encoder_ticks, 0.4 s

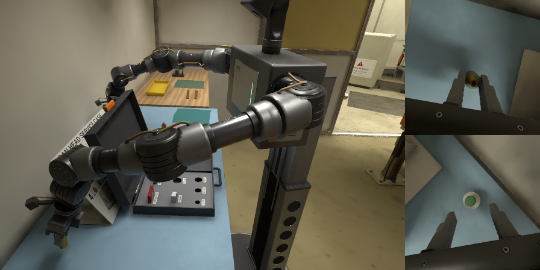R joints 87 40 -117 49 -48 26 64, 676 -446 94, 23 25 -94, 73 -68 0, 56. L joints 79 13 -99 40 -55 -4 105, 746 214 68, 34 -7 -94, -22 -98 -1, 23. Torso joints 848. Base. Camera 458 786 697, -20 -86 -47, -98 21 3
3038,2498,721,2610,1506,2349,2771,56,2948,2198,927,2506,1418,2001,3240,23,848,0,0,2048

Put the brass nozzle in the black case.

3036,2495,720,2606,1507,2351,2770,56,3015,2283,951,2704,1339,1960,3337,0,849,0,0,2048
